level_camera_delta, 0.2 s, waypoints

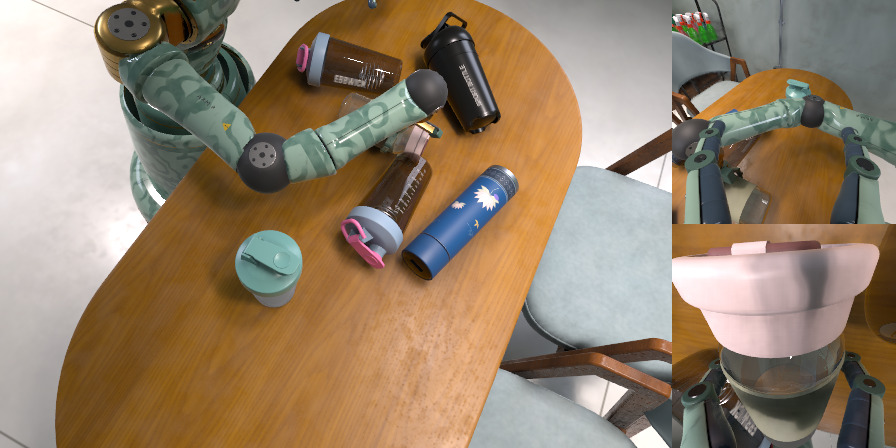R 135 755 525, -12 95 28, -42 21 -88, 69, tips 0 -41 97, 0 39 97. L 20 485 543, -8 37 -93, -100 1 9, 83, tips 0 50 96, 0 -49 97. Camera 794, 4 91 41, 100 -4 0

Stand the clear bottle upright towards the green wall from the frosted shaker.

R500494500500500500484t500541493i500445480
